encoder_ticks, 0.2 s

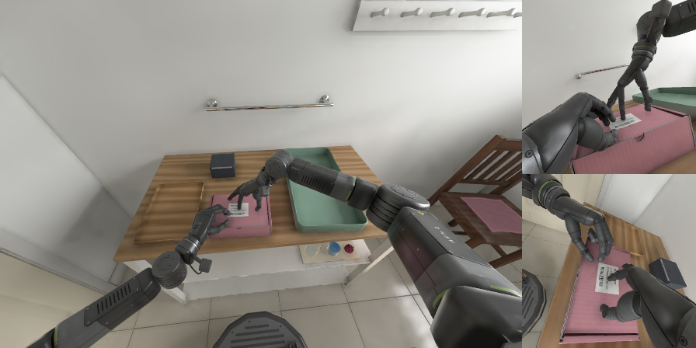R joints 67 24 -75 85 79 -65 -10, 475 -12 93, -15 -9 -98, 38 91 -14, 78, tips 15 33 124, 24 101 126, 4 150 106, -17 142 101, -38 123 85. L joints 12 45 -50 116 134 25 -71, 439 86 92, 52 -56 -64, -76 4 -65, 13, tips 16 -34 124, 23 -61 126, 6 -61 125, -10 -40 66, -21 -39 60. Torso joints 317. Base. Head -5 42. Camera 86 -6 633, 72 -6 -69, -9 -100 0
2810,2326,1196,3014,2941,1313,1932,78,15,33,124,24,101,126,4,150,106,-17,142,101,-38,123,85,2181,2561,1480,3369,3568,2329,1236,13,16,-34,124,23,-61,126,6,-61,125,-10,-40,66,-21,-39,60,317,0,0,2048,1991,2525

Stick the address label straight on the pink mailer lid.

2816,2356,1186,3027,2958,1315,1920,76,15,33,124,24,99,127,4,150,106,-17,142,100,-38,123,85,2181,2560,1480,3367,3568,2329,1236,22,13,-25,126,23,-62,126,6,-62,126,-10,-40,66,-21,-39,60,316,0,0,2048,1990,2524
